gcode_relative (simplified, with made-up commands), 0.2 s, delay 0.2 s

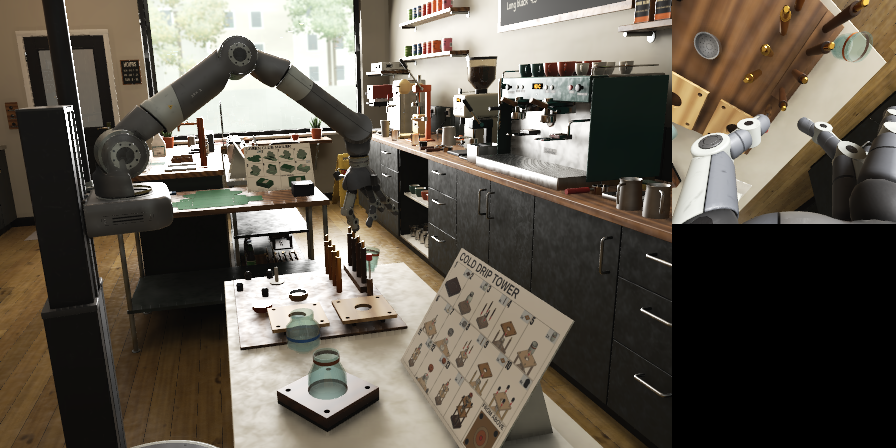R 717 37 1005, 3 2 -100, 90 44 4, 37, tips 0 -31 176, 30 125 157, 0 29 178, -30 122 159. Base. Camera 119 -1527 1427, 30 92 -25, 95 -32 -4

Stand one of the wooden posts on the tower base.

G91 G1 X0.1 Y-0.3 Z-7.1 A0.0 B0.0 C0.0 S37.7
